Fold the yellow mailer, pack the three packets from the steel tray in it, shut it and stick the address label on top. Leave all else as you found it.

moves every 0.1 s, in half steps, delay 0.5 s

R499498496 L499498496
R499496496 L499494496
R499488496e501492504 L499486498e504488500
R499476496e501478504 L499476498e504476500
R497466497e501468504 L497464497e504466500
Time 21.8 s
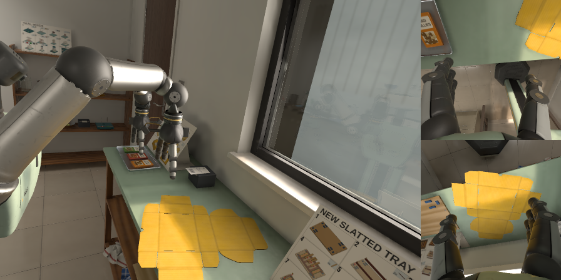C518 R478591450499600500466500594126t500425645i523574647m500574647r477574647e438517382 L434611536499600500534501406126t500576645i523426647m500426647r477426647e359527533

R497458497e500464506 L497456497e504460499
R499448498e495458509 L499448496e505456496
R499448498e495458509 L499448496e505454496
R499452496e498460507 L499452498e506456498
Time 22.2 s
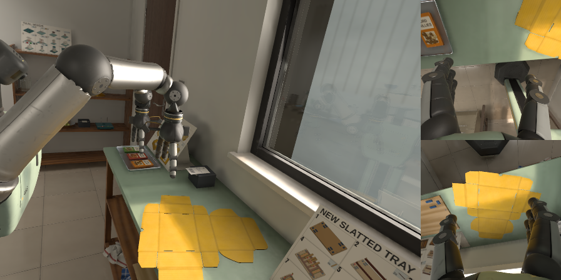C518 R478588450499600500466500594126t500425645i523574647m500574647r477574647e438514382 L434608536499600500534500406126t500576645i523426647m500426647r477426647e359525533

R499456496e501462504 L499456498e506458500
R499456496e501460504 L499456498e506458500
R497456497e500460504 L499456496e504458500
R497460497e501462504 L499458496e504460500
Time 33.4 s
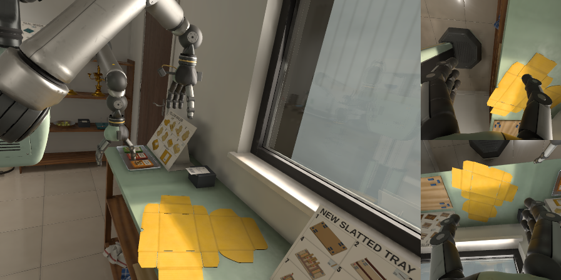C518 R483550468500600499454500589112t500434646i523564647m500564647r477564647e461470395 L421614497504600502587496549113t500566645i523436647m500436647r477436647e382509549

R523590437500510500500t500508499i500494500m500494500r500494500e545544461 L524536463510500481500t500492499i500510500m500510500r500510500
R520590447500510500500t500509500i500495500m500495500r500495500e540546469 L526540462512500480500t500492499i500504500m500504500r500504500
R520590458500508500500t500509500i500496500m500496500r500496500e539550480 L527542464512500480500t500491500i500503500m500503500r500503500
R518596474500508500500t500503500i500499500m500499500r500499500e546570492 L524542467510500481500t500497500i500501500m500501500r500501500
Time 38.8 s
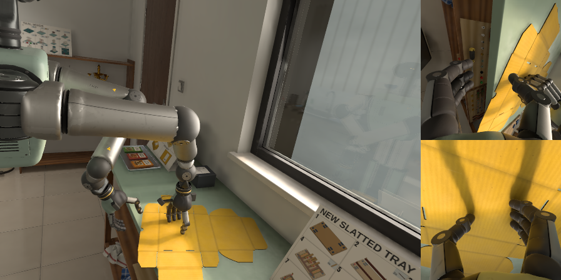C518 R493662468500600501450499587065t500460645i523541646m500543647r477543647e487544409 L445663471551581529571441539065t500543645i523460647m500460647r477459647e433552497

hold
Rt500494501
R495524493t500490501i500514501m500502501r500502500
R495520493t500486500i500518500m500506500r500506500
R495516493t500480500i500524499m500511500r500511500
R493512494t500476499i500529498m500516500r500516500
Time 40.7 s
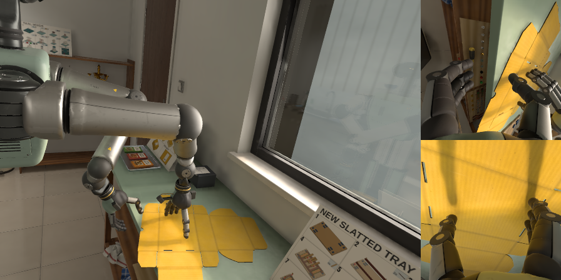C518 R492659467500600500453500588126t500424645i523574646m500575646r477574646e487542407 L445663471551581529571441539065t500543645i523460647m500460647r477459647e434552496

R497498493500518500500
R497498493500516500500
R499500492500514500500
R499500492500514500500
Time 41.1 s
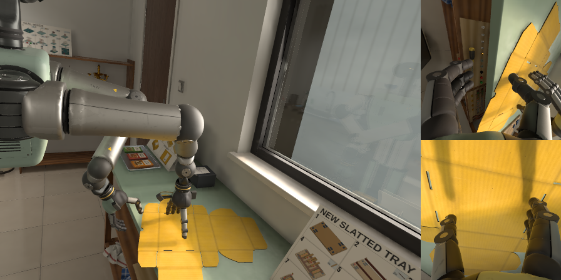C518 R493658465500600500463500593126t500424645i523574647m500574647r477574647e489542405 L445663471551581529571441539065t500543645i523460647m500460647r477459647e434552496

R498500494500516500500
R498504494500512500500
R499514496e497510508
R499522498e494514513
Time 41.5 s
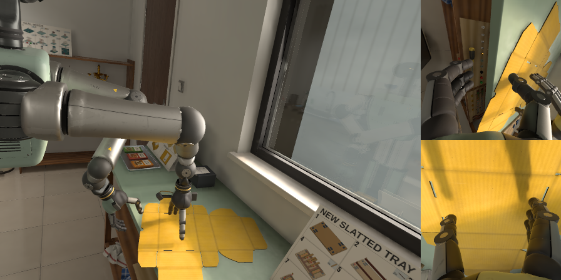C518 R493658464500600500475500597126t500424645i523574647m500574647r477574647e489543403 L445663471551581529571441539065t500543645i523460647m500460647r477459647e434552496

R498526501e493520509
R494520502500498500500e493514509
R490508506500494500500
R482508514500488500500
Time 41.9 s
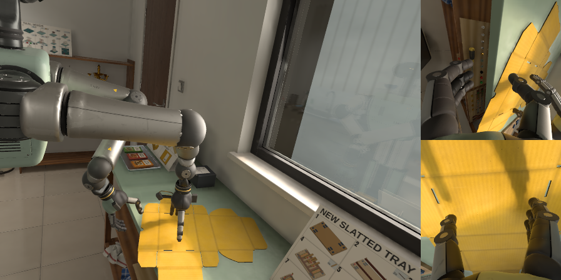C518 R493659463500600500484500599126t500424645i523574647m500574647r477574647e490544402 L445663471551581529571441539065t500543645i523460647m500460647r477459647e434552496

R475508523500482500500t500502500r500501500
R470506527499480498500i500499500
R470506527497478499500t500505501
R469506525498478501500t500505502
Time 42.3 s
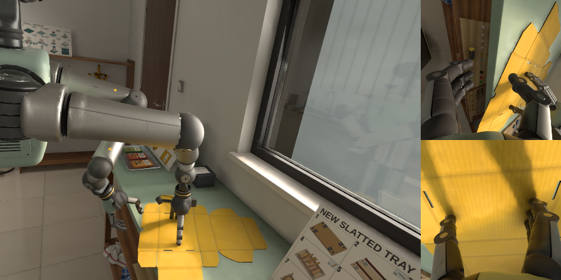C518 R493662463500600500484500599126t500423645i523574647m500574647r477574647e489546404 L445663471551581529571441539065t500543645i523460647m500460647r477459647e434552496

R469506525498478501500t500505502
R469506525498478501500t500504502r500499500
R469506525498478501500
R473506524499480498500
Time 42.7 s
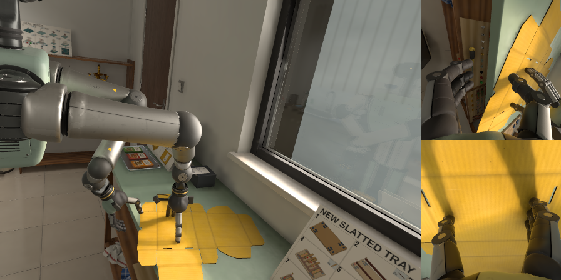C518 R488663468501600501472499596126t500422643i523575646m500574646r477575646e486546408 L445663471551581529571441539065t500543645i523460647m500460647r477459647e434552496

R477506518499484498500t500505503m500500501
R483506511498490501500i500499501
R489506504498494501500r500499501
Rt500505502
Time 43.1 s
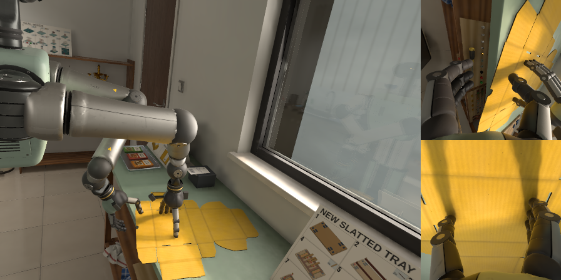C518 R483663473500600501458499591126t500423644i523574646m500574646r477575646e483546414 L445663471551581529571441539065t500543645i523460647m500460647r477459647e434552496

Rt500505502
Rt500505502
R494506500500496500500m500499500
R491506499500490500500t500505502
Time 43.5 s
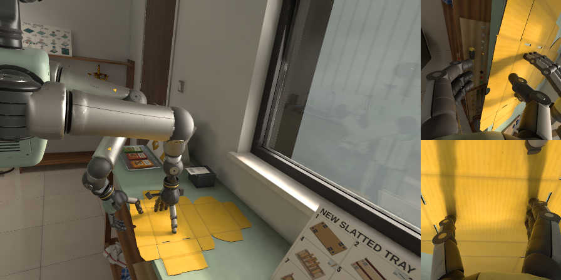C518 R480663476500600501451499587126t500423645i523574647m500574647r477574646e482546416 L445663471551581529571441539065t500543645i523460647m500460647r477459647e434552496

R488508498499486498500m500499499r500499500
R488508496497484499500
R485506495498484501500i500498500e494498511
R487506494498484501500e494494507
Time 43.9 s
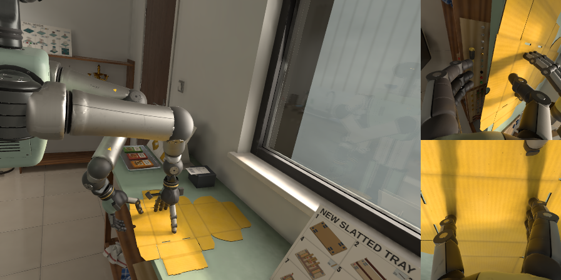C518 R480662476500600501450499587126t500424645i523574647m500574647r477574647e482546416 L445663471551581529571441539065t500543645i523460647m500460647r477459647e434552496

R490506495500488500500
R492506497500492500500
Ri500498501m500500501
Rt500505501
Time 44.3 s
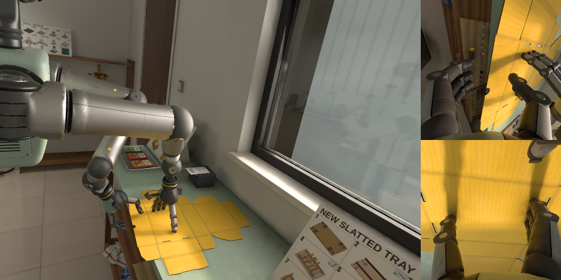C518 R479662476500600500443500582126t500424645i523575646m500574646r477574647e481545417 L445663471551581529571441539065t500543645i523460647m500460647r477459647e433552496

hold
R495498498t500505500i500494501m500495500r500496500 L498498501
R493484498t500507500i500491500m500491500r500493500 L499498503500504500500e491502516
R497478497500500500500t500509500i500489500m500489500r500490500 L502498506500508500500e487500533
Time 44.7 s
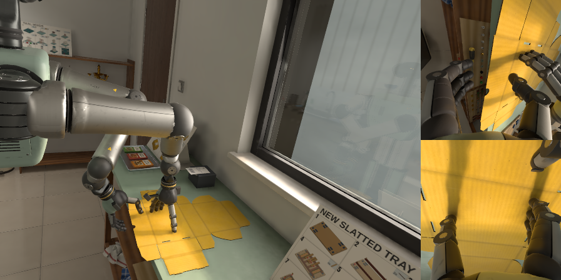C518 R478663476500600501439500579126t500424645i523574646m500574646r477574647e481544417 L445663471551581529571441539065t500543645i523460647m500460647r477459647e433552496

R505482496500504500500t500509500i500490500m500490500r500490500 L503498507500510500500e487494537
R509490490500508500500t500509500i500490500m500490500r500490500 L503498507500510500500e486492536
R514492486500510500500t500508500i500490500m500489500r500490500 L502498506500508500500e485496532
R515492483500510500500t500507500i500489500m500489500r500489500 Le491498525
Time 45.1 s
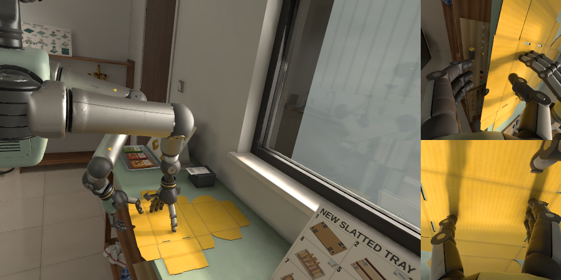C518 R477661475500600500438500579122t500429645i523569647m500569647r477570647e482543417 L446663471552581528571441538065t500543645i523460647m500460647r477459647e433552498

R516492485500510500500t500506500i500489500m500489500r500489500 L499498498499502498500
R516492485500512500500t500507500i500489500m500489500r500489500 L497498499
R516492485500512500500t500508499i500495500m500495500r500495500
R514492486500512500500t500509499i500495500m500495500r500495500 L497498499
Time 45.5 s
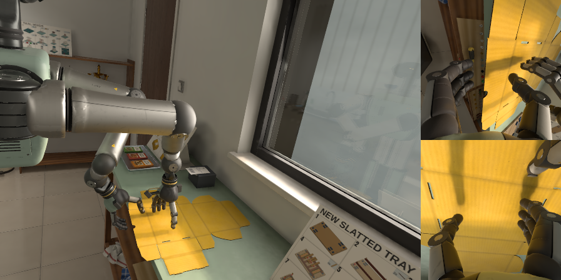C518 R479659474500600501442500582099t500439645i523556647m500556647r477557647e483542415 L447663473553581525574441534065t500543645i523460647m500460647r477459647e430552505

R514492486500512500500t500509500r500496500
R514494486500510500500t500502500i500497500r500497500
R514494486500510500500t500513499i500491499m500491499r500491499
R514496486500508500500t500501500i500499500m500499500r500499500
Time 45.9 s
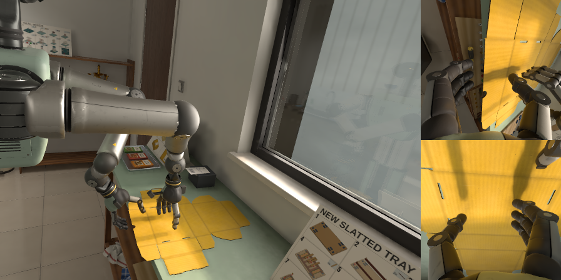C518 R483657471500600501449499586080t500446645i523544647m500544647r477545647e486541411 L447663473554581524574441533065t500543645i523460647m500460647r477459647e430552506

R515498488500506500500t500503500
R513502490
R512504491t500501500m500502500
R512506491
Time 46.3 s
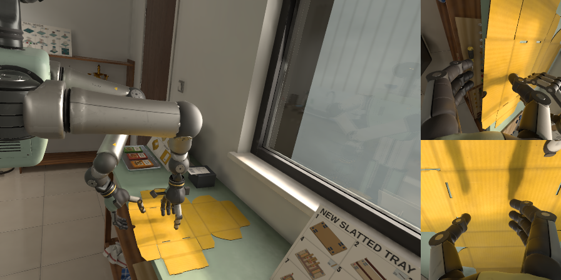C518 R486656468500600501457499590068t500454645i523540646m500540647r477541647e487540408 L447663473554581524574441533065t500543645i523460647m500460647r477459647e430552506

R512506491
R512504491
R510502494
R507506495
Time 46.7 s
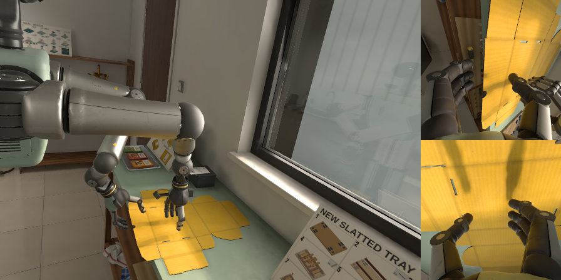C518 R490657466500600501459499591066t500457645i523540647m500540647r477541647e488541406 L447663473554581524573441533065t500543645i523460647m500460647r477459647e430552506

R501514497
R497520499
R497522499
R497522499e493512514
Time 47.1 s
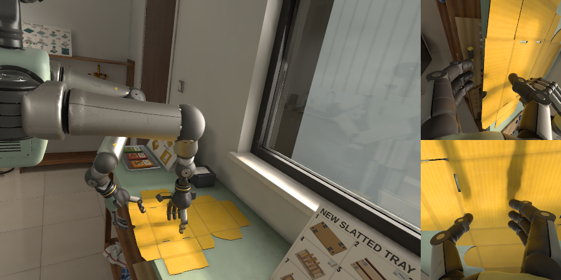C518 R493658465500600501459499591066t500457645i523540647m500541647r477541647e489541405 L447663473554581524573441533065t500543645i523460647m500460647r477459647e430552506

R499524498
R499528498
hold
Ri500502501m500502501
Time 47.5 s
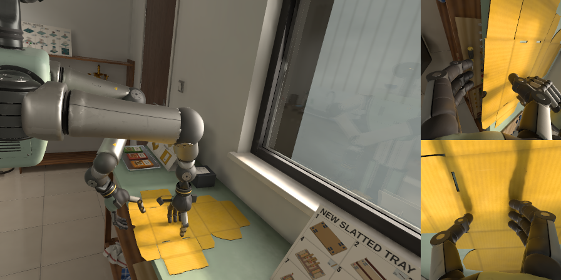C518 R493662465500600501459499591066t500457645i523540646m500540646r477541647e488544405 L447663473554581524573441533065t500543645i523460647m500460647r477459647e430552506

Rt500502501i500503501
Rm500503501r500503501
Rt500503501i500504501
L503500501
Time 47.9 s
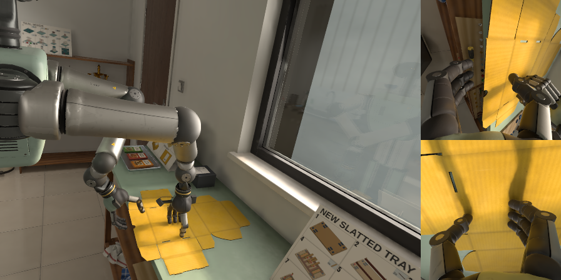C518 R493662465500600501459499591066t500456644i523539646m500540646r477540646e488544406 L446663473554580524573441533065t500543645i523460647m500460647r477459647e430552506

R499530496m500503501r500503501 L514498507e492496518
Rt500503501i500504502m500504501 L527498515e482496537
Ri500505502r500503501 L528498517e482494537
Rt500503501 L525496514e486494529
Rr500504501 L518482508e484496530
L513466506e481496538
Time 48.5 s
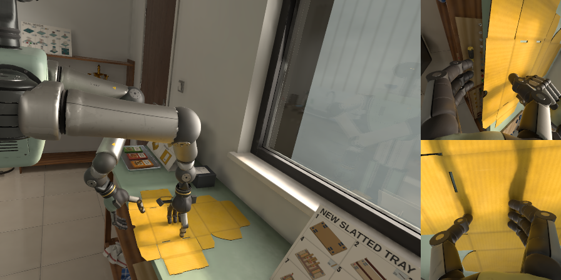C518 R493662465500600501459499591066t500456645i523540646m500540646r477540646e488544407 L447663473554580524573441533065t500543645i523460647m500460647r477459647e429552508

R499532498i500505501m500504501 L516454507e479492539
Ri500505501m500504501 L523450510e486480529
Ri500506501 L536450516
L547450520r500503500
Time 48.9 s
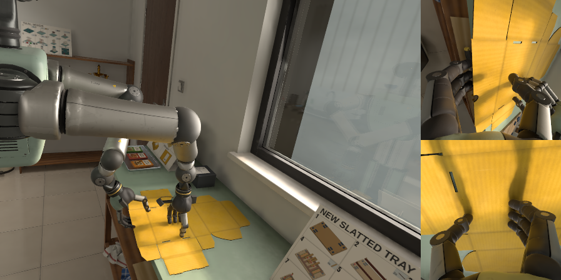C518 R493662465499600501459499591066t500457645i523540646m500540646r477540646e488544406 L452662476554581525573441533065t500543645i523460647m500460647r477459647e426551515

Rt500503500m500504501 L556458523i500504500m500504500r500505500
L562472527m500505500
Rt500503501 L567490529i500505500r500506500
Rt500503501 L570504530i500505500m500506500r500506500
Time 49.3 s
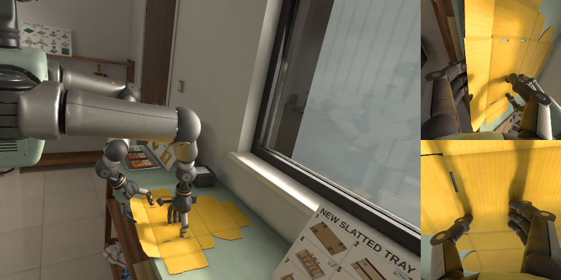C518 R493662465500600501459499591066t500457645i523540646m500540646r477541647e488544406 L455653478554581524574441533068t500543645i523457647m500456647r477456647e422547521

Rm500504501r500504500 L562514525i500506500r500507500
L547520520m500506499r500507499e503502497
Ri500506502 L525516514r500506499
Rm500504501 L516508509501500497500i500502500
